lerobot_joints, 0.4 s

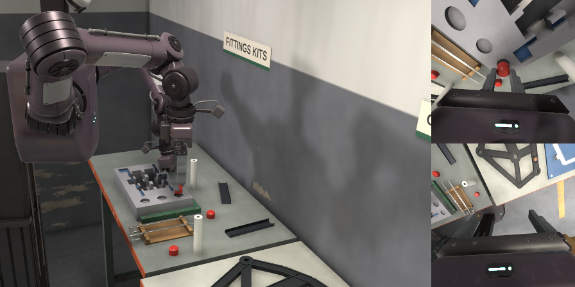R joints -13 130 33 131 -73 38 153, 361 -259 1158, 0 0 -100, 0 -100 0, 110. L joints 94 58 -124 127 -50 -25 121, 378 183 890, 23 -13 -97, 48 88 0, 29. Torso joints 788. Base. Camera 306 -1290 1630, 12 92 -37, 99 -12 3
{"right_j1.pos": -12.6, "right_j2.pos": 129.8, "right_j3.pos": 33.1, "right_j4.pos": 130.5, "right_j5.pos": -72.5, "right_j6.pos": 38.5, "right_j7.pos": 153.0, "right_grip.pos": 100, "left_j1.pos": 94.4, "left_j2.pos": 58.0, "left_j3.pos": -124.5, "left_j4.pos": 127.2, "left_j5.pos": -49.8, "left_j6.pos": -24.6, "left_j7.pos": 121.4, "left_grip.pos": 26, "t1.pos": 788.3, "forward.pos": 0.0, "left.pos": 0.0, "turn_left.pos": 0.0}

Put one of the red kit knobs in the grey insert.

{"right_j1.pos": -12.6, "right_j2.pos": 129.9, "right_j3.pos": 33.1, "right_j4.pos": 130.5, "right_j5.pos": -72.5, "right_j6.pos": 38.5, "right_j7.pos": 153.0, "right_grip.pos": 100, "left_j1.pos": 93.5, "left_j2.pos": 57.6, "left_j3.pos": -124.6, "left_j4.pos": 126.5, "left_j5.pos": -49.0, "left_j6.pos": -25.0, "left_j7.pos": 120.9, "left_grip.pos": 18, "t1.pos": 788.3, "forward.pos": -0.1, "left.pos": 0.0, "turn_left.pos": 0.0}
